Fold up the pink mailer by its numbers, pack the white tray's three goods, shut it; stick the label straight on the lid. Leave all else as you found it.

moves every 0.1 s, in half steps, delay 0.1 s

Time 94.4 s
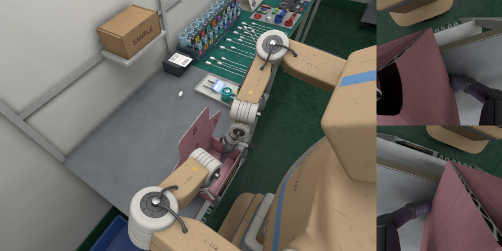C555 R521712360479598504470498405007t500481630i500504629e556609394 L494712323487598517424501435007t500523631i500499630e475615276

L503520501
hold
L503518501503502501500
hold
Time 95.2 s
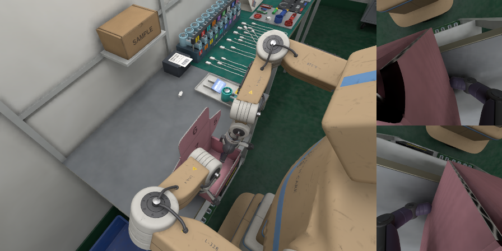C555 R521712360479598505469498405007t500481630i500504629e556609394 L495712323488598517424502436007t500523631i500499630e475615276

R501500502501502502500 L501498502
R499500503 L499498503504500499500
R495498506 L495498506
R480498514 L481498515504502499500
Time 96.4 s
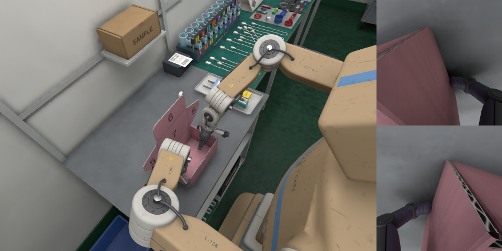C555 R498712376479598505468498405007t500481630i500505629e554612392 L472712339490597520423505436007t500523631i500499631e476616277

R485498510t500503499i500498499e494508495 L486498512
R491500504t500503498i500497498e494506492
Rt500504498 L498500501
Rt500503498
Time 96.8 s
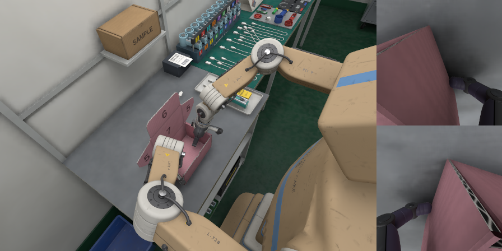C555 R494712379479598505468498405007t500481630i500505630e553613390 L467712342489597521423505436007t500523631i500498631e477617280

Rt500504498
Ri500496497 L504500499500500500500 B500499500
Rt500505497i500495497 B500490500
B500475500
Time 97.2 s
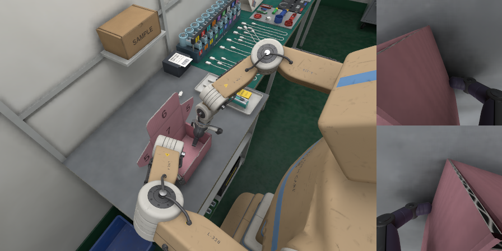C555 R494712379479598505468498405007t500481630i500505629e553613390 L467712342489597520423505436007t500523631i500499631e477617280

Rt500507497i500493496 Lt500497499 B500461500
Rt500506498 B500454500
B500458500
Ri500493496 B500468500
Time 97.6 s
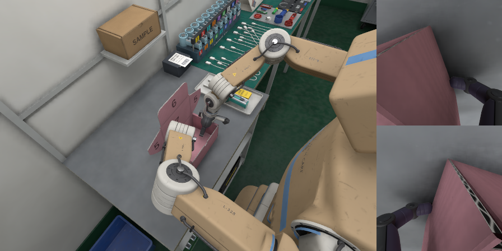C555 R503712393479598505468498405006t500482630i500505630e561613402 L477712357489597520423505436008t500523631i500499631e486617292

B500486500
L500500493
Rt500505498i500494497
Rt500505498
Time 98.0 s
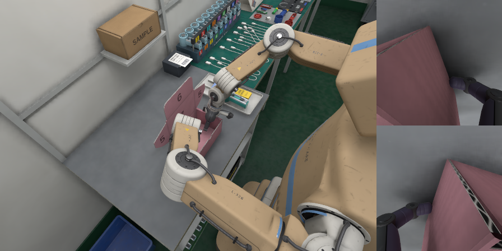C555 R506712398479598506468499405006t500482631i500505630e565613408 L480712361490597521423505436007t500523631i500499631e490617298

hold
Rt500504498i500495497
hold
Ri500496498
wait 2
R502496499t500502499i500498499 L502496499t500499500i500501500
Rt500499500i500499500 Lt500501500i500501500
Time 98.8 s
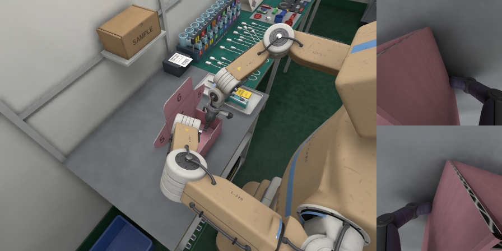C555 R506712398479598505468498405006t500482631i500505630e565613408 L480712361489597520423505436007t500523631i500499631e490617298

R502494499t500498500i500502500 L502494499t500502500i500498500
R503492498t500496500i500504500 L503492498t500504499i500495499
R503488498t500491499i500516499 L502488496t500508499i500482499
R503482498t500490501i500516500 L502480496t500508499i500479499
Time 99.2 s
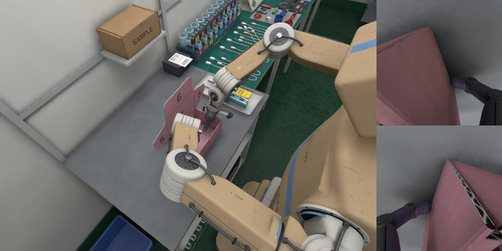C555 R506711398479598505468498405011t500479631i500507630e565612408 L480711361489597521423505436012t500525631i500497631e490617298

R506466498t500498499 L507456496t500501499i500484500
R508450497t500503499 L510430493t500494500
R508442494 L510416493t500492500
R508440494t500503500 L510414493
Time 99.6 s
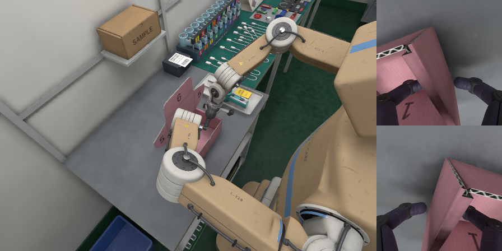C555 R506705397478597505468498405032t500474630i500522630e567608409 L480703360489597521423505436035t500529630i500478630e489611296

R507440496 L506416491500504500500
R509442496 L498416489501508502500
R512444499 L483414485506520505500e499444467
R516444506 L469414483510532508500e492448450
